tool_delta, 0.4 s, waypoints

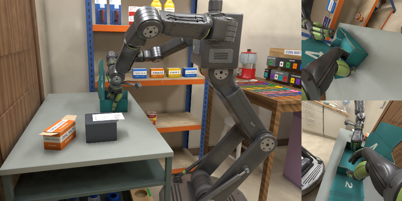R -173 280 1368, 32 92 -24, -6 -23 -97, 25, tips 15 27 124, 23 67 125, 7 67 126, -10 40 68, -21 40 61. L -179 348 1155, -30 95 2, -6 0 -100, 3, tips 17 -36 125, 24 -56 125, 5 -53 124, -10 -43 54, -22 -41 51. Base. Camera 372, 0 26 97, 100 -2 0

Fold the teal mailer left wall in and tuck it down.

R503503489500500500499t500500500i500500500m500500500r500500499l500499499 L506501511500502500497t502471487i498511495m500510495r500501503l501500500 B500500500
